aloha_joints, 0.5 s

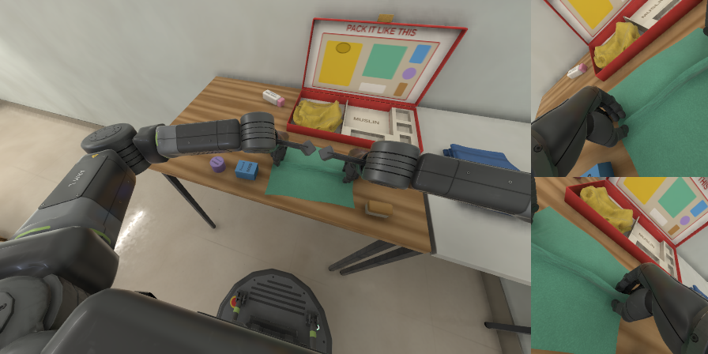R joints 91 42 -91 124 45 -87 90, 478 -127 14, 0 1 -100, 99 -11 0, 7, tips 15 38 123, 21 58 124, 4 62 124, -13 59 122, -28 61 109. L joints 82 35 -79 116 43 -85 72, 502 79 14, 0 0 -100, -99 12 0, 13, tips 15 -34 124, 21 -60 124, 4 -62 124, -12 -61 122, -27 -64 109. Torso joints 185. Base. Camera 145 19 455, 53 16 -83, 24 -97 -4
[1.430, 0.619, -1.381, 2.027, 0.748, -1.478, 1.248, 0.13, 0.015, -0.034, 0.124, 0.021, -0.060, 0.124, 0.004, -0.062, 0.124, -0.012, -0.061, 0.122, -0.027, -0.064, 0.109, 1.590, 0.737, -1.583, 2.161, 0.778, -1.517, 1.563, 0.07, 0.015, 0.038, 0.123, 0.021, 0.058, 0.124, 0.004, 0.062, 0.124, -0.013, 0.059, 0.122, -0.028, 0.061, 0.109, 0.185, 0.000, 0.000, 0.000]

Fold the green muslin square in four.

[1.427, 0.618, -1.384, 2.025, 0.750, -1.479, 1.248, 0.00, 0.018, -0.061, 0.113, 0.021, -0.048, 0.120, 0.004, -0.056, 0.122, -0.012, -0.058, 0.122, -0.027, -0.060, 0.109, 1.586, 0.737, -1.586, 2.161, 0.778, -1.516, 1.564, 0.00, 0.017, 0.054, 0.117, 0.021, 0.051, 0.121, 0.004, 0.057, 0.123, -0.013, 0.057, 0.122, -0.028, 0.059, 0.109, 0.185, 0.000, 0.000, 0.000]
